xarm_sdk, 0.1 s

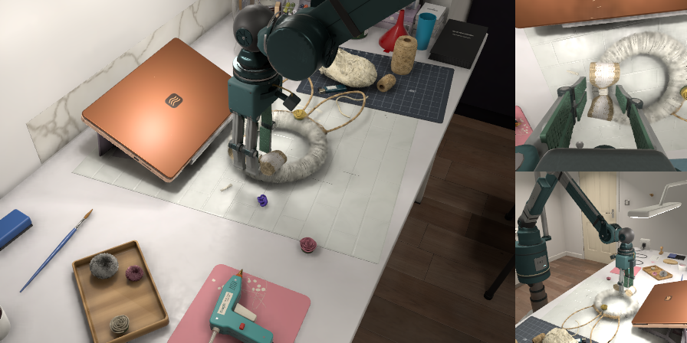R 975 -59 819, 0 0 -100, -9 -100 0, 66. Camera 553 711 1589, 35 -64 -69, -88 -48 0
arm.set_servo_cartesian([974.7, -59.2, 818.6, -179.8, -0.1, -5.0])
arm.set_gripper_position(341)

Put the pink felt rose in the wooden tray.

arm.set_servo_cartesian([974.7, -59.2, 829.6, -180.0, 0.3, -5.0])
